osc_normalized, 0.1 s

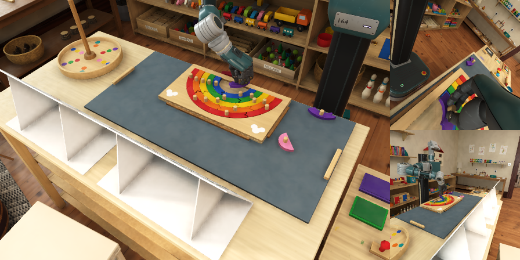R 386 -253 78, -1 0 -100, -30 95 0, 6, tips 15 35 125, 24 56 126, 6 56 125, -10 40 63, -21 39 57. Base. Camera 1189 148 780, -54 -42 -73, -56 83 -6

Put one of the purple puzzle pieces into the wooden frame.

[0.001, 0.002, -0.013, 0.000, 0.000, 0.000, 1.00, 0.000, 0.000, 0.000, 0.000, 0.000, 0.000, 0.000, 0.000, 0.000, 0.000, 0.000, 0.000, 0.000, 0.000, 0.000, 0.000, 0.000, 0.000]
